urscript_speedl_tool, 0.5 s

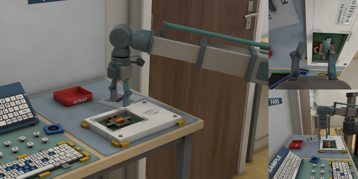R -36 587 1429, 0 100 1, 71 1 -70, 50. Base. Camera 653, 1 36 93, 100 -2 0

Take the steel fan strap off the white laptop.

speedl(in_tool([-0.068, 0.072, 0.022, -0.01, 0.01, 0.12]), a=5)
rq_move(122)
set_base([0.000, 0.000, 0.000])
